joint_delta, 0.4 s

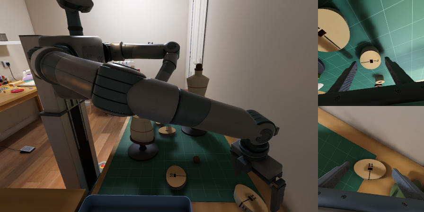R joints 89 37 -113 55 -73 53 -12, 818 -378 71, 26 13 -96, 45 -89 0, 128. L joints 93 6 -129 117 -99 87 12, 443 142 28, 10 54 -84, -98 19 1, 83. Torso joints 699. Base. Camera 563 -780 528, -13 91 -40, 99 13 -2

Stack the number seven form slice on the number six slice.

R500500499500499499501500 L486499497492486503502500 B500500500
